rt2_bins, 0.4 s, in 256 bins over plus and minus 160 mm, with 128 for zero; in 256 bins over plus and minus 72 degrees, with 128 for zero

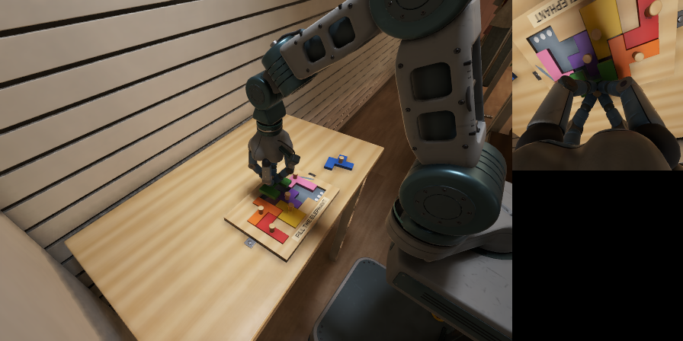R 496 136 829, 0 -5 -100, 88 47 -2, 9, tips 0 -14 157, 14 0 157, 0 14 157, -15 0 157. Camera 176 522 1302, 52 -53 -67, -73 -68 -3

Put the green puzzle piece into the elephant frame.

0 128 128 119 128 128 128 255 128 128 128 128 128 128 128 128 128 128 128 128
